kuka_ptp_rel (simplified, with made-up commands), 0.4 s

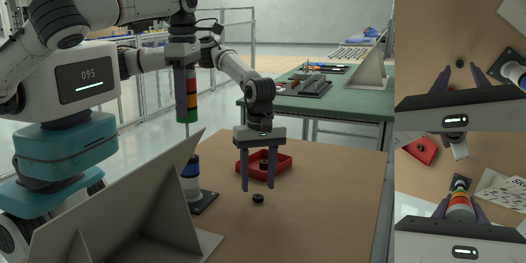R joints 121 0 -94 77 -59 94 -113, 402 68 1025, 0 0 -100, 17 -99 0, 54. L joints 99 19 -112 66 -73 76 -10, 572 137 810, -1 -1 -100, -80 -60 1, 61. Torso joints 273. Base. Camera 837 -693 1265, -45 83 -33, 89 46 -4

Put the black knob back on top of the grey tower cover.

R: PTP_REL {A1 -0.08, A2 0.02, A3 -0.05, A4 0.04, A5 -0.05, A6 -0.07, A7 -0.01}
R: GRIP(44.0)
L: PTP_REL {A1 -0.25, A2 -0.79, A3 -0.04, A4 -1.21, A5 0.16, A6 0.63, A7 -0.47}
